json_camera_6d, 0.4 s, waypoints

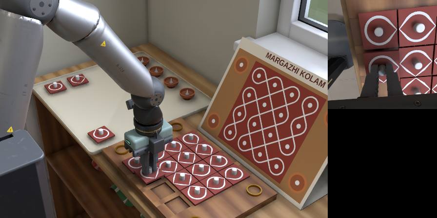R -37 148 1205, 0 83 56, 82 -32 47, 12. Camera 851, 0 -83 -56
{"arm": {"position": [-0.037, 0.148, 1.205], "rotation": [-0.570, -0.459, 0.682, 0.822, -0.318, 0.473], "gripper": 0.012}}

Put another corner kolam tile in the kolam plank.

{"arm": {"position": [-0.036, 0.157, 1.211], "rotation": [-0.576, -0.456, 0.678, 0.817, -0.322, 0.477], "gripper": 0.031}}
